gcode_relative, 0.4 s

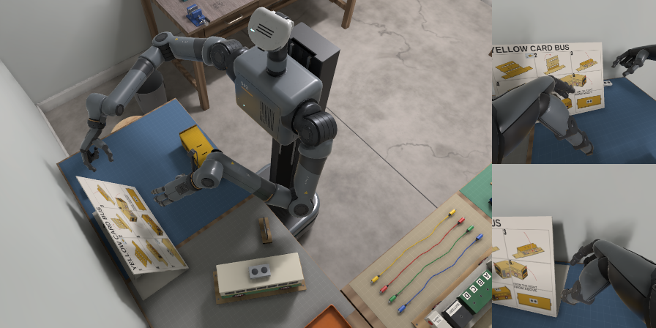R 646 -305 179, 4 63 -77, 98 -19 -11, 34, tips 17 11 124, 27 81 125, 6 44 74, -13 41 66. L 509 -49 192, -3 -61 -79, -100 3 1, 96, tips 17 13 122, 29 -106 123, 6 -107 125, -18 -107 121. Base. Camera 706 633 1430, -32 -40 -86, -76 65 -2

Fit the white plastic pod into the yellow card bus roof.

T1 G91 G1 X45.0 Y-38.7 Z-37.3 A0.0 B-0.1 C-0.6 S35.7
T1 M100 (thumb) 0.1 -0.1 0.0
T1 M100 (index) -0.2 -0.6 0.0
T1 M100 (middle) 0.0 0.9 0.5
T1 M100 (ring) -0.1 -0.3 -0.1
